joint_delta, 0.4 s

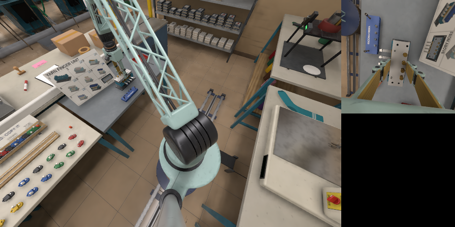R joints 24 54 89 0 37 -114, 826 -356 925, 0 0 -100, 100 0 0, 56. Torso joints 240. Base. Camera 15 152 1653, 26 -44 -86, -86 -51 0

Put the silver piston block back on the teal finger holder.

R500501500500499500522 B500500500
